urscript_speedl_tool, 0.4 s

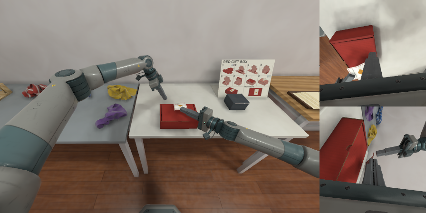R 136 494 492, -70 17 70, -12 -99 12, 0. L 33 489 597, 43 90 0, 1 0 100, 0. Base. Head 0 43. Camera 1436, 0 69 72, 100 0 0

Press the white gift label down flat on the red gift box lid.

speedl(in_tool([0.001, -0.003, -0.001, 0.00, 0.00, 0.00]), a=5) # right
rq_move(255) # right
speedl(in_tool([-0.001, 0.000, 0.001, 0.00, 0.00, 0.00]), a=5) # left
rq_move(255) # left
set_base([0.000, 0.000, 0.000])
set_head([0.00, 0.00])
